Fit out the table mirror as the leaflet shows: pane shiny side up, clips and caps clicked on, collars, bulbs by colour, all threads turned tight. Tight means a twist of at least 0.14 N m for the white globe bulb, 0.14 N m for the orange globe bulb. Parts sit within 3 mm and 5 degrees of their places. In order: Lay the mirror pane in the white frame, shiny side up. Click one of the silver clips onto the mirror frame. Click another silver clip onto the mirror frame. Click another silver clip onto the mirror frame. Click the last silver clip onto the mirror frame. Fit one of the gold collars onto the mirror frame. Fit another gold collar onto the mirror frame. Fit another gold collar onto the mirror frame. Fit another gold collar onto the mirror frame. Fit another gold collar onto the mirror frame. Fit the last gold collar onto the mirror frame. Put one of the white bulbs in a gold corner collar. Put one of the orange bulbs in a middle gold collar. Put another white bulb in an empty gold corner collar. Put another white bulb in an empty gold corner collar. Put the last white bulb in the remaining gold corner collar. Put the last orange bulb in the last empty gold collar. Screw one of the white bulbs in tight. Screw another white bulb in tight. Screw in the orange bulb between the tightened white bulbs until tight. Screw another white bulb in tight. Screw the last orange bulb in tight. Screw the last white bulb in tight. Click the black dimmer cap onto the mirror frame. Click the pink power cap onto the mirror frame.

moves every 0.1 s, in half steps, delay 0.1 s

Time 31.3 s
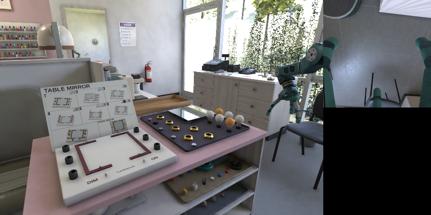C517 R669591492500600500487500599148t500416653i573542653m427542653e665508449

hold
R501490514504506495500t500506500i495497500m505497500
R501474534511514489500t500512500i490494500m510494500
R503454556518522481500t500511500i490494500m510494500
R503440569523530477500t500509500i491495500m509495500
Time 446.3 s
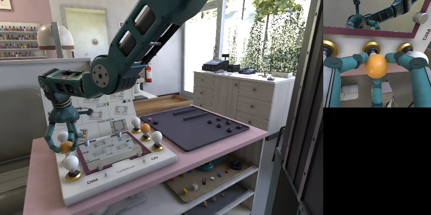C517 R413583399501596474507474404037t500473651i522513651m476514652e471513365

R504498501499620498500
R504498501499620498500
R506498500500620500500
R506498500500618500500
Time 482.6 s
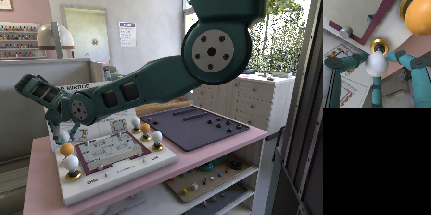C517 R399582420483597519424499435045t500470653i526515652m472516653e454537369

R503502503500402500500
R501500504500400500500
R501500504500400500500
R501500504500400500500
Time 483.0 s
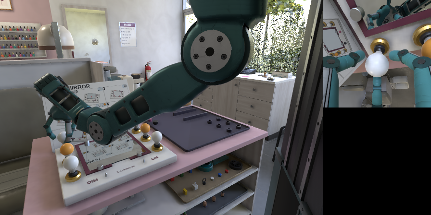C517 R399583420475597502488499401053t500465653i530517652m470517653e465552371

R499500504501400502500
R499500504501402502500
R499500503501420502500
R498500501501440502500
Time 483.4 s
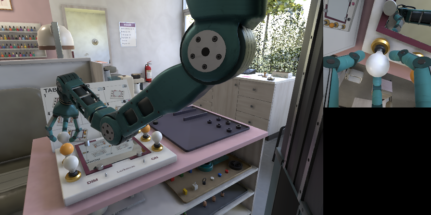C517 R399583420478597488547500412053t500465653i530517652m470517653e469552376

R498500501500468500500
hold
hold
hold
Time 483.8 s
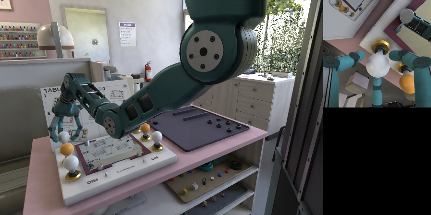C517 R399583420482597482570500428053t500465653i530517652m470517653e470550379

Rt500506500i496497500m504497500
hold
Rt500506500m504497500
Rt500506500i496497500m504497500
Rt500506500i496497500m505497500
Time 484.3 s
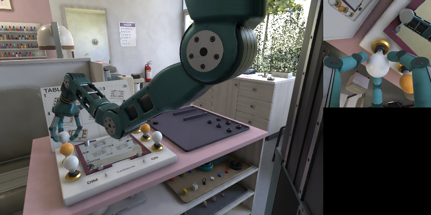C517 R399583420482597482569500428043t500472653i526515652m474515653e470550379

Rt500506500i496497500m500500499
Rt500504498i496497498m505497498
Rt500509496i489494495m512493495
Rt500513493i484491492m518489492
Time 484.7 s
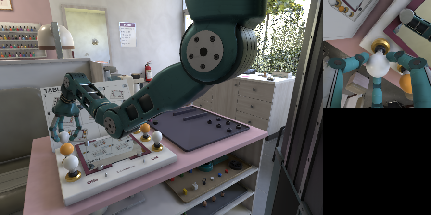C517 R399583420482597482569500428038t500475653i524514652m475515652e470550379

Rt500514494i483491492m518490492
R502498499500510500500
R502498499500530500500t500513495i484491493
R503498497500556500500
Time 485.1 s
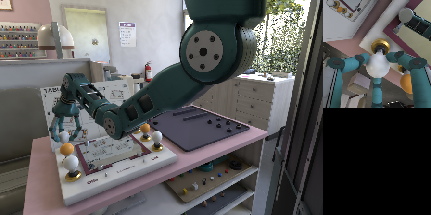C517 R399583420481597484563500422037t500475652i523513652m476514652e470551378

R503498497500580500500
R503498495500596500500
R503498495500602500500
R502498493500604500500
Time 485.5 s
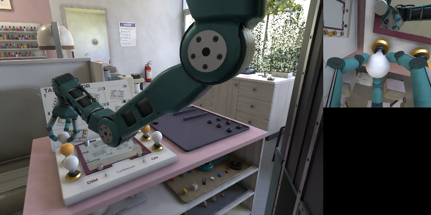C517 R399583420474597498505499400037t500475652i523513652m476514652e466553372

R500498494500604500500
R500498494500602500500
R498498494499602498500
R498498494499592498500
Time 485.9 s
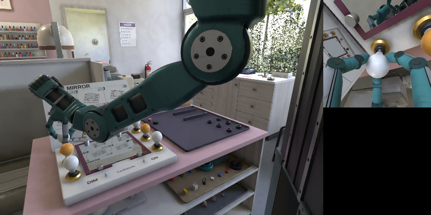C517 R399583420478596514445499417037t500475652i523513652m476514652e460547369

R497498497499574498500
R499498496500546500500
R499496498500522500500
hold
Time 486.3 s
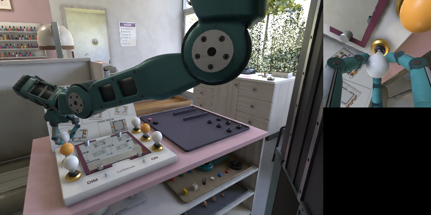C517 R399583420487597522413500450037t500475652i523513652m476514652e451529370

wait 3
Rt500510496i488494495m513493495
R499498498500498500500t500503499i496498499m505497499
R499498498500494500500t500499500i501500500m499500500
R499498498501488502500t500499500m499501500
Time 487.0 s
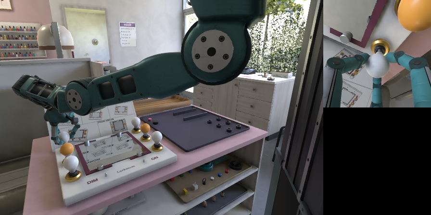C517 R399583420487597522414500449038t500474653i524514652m475514653e451529370

R500498500501474502500t500499500i501501500m498501500
R502500499500458500500t500499500i502501500
R503502501500432500500t500494500i505503500m496503500
R503502503500412500500t500492499i505503500
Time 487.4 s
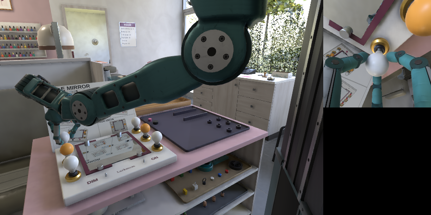C517 R399583420482597518427499431043t500471653i526515652m473515653e456541369

R503502503500402500500i503502500m498501500
R501500504502400499500t500498500
R501500504502400499500
R501500504500400500500t500501500
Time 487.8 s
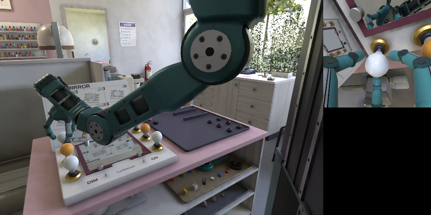C517 R399583420475597503488500401053t500464652i530517652m470517653e465552371

R499500504500400500500
R499500504501402502500
R499500503499420503500
R499500503498442501500
